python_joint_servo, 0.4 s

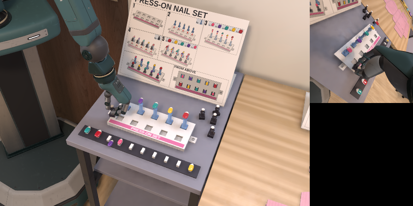R joints -33 38 121 5 -7, 416 242 51, -26 -25 -93, 73 58 -36, 7, tips 15 34 124, 24 58 125, 6 54 124. Torso joints 650. Base. Camera 1100 -26 828, -59 37 -72, 51 86 2
arm.servo_j([-0.572, 0.661, 2.115, 0.083, -0.114])
arm.gripper.move(0.007)
arm.move_thumb(0.015, 0.034, 0.124)
arm.move_index(0.024, 0.058, 0.125)
arm.move_middle(0.006, 0.054, 0.124)
torso.move(0.650)
base.move(0.000, 0.000, 0.000)

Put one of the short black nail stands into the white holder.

arm.servo_j([-0.589, 0.708, 2.045, 0.107, -0.025])
arm.gripper.move(0.004)
arm.move_thumb(0.015, 0.036, 0.124)
arm.move_index(0.023, 0.057, 0.125)
